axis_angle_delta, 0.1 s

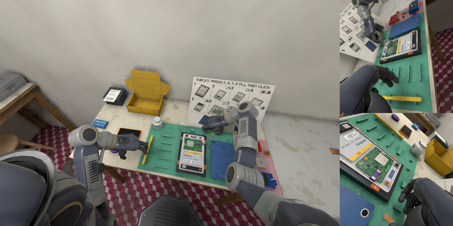R 530 -153 33, 0 0 -100, 1 100 0, 25, tips 17 19 107, 16 75 108, 6 43 74, -10 40 66, -22 39 59. L 300 210 122, 0 0 -100, -49 87 -1, 78, tips 15 0 124, 24 -93 125, 6 -93 125, -10 -40 66, -21 -39 60. Base. Camera 108 14 696, 62 11 -78, 18 -98 0

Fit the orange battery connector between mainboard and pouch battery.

right position: 0.0 0.0 -0.5; gripper: 2.3; thumb: 0.1 0.4 -0.1; index: 0.0 -0.5 0.0; middle: 0.0 0.1 -0.1; ring: 0.0 0.0 0.0; little: 0.0 0.0 0.0
left position: 0.0 0.0 0.0; gripper: 7.8; thumb: 0.0 0.0 0.0; index: 0.0 0.0 0.0; middle: 0.0 -0.1 0.0; ring: 0.0 0.0 0.0; little: 0.0 0.0 0.0
base: 0.0 0.0 0.0
